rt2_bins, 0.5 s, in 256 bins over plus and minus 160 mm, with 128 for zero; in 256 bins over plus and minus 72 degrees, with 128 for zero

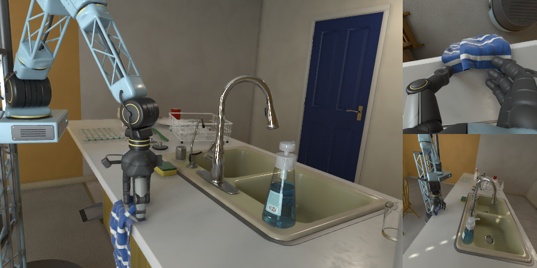R 434 -497 938, 0 0 -100, 1 100 0, 78, tips 0 -49 176, 30 56 178, 0 52 178, -30 51 178. Camera 341 -1307 1332, 32 93 -21, 95 -31 5

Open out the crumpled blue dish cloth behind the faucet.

0 174 138 128 128 128 128 37 128 103 126 128 146 127 128 143 128 128 144 128
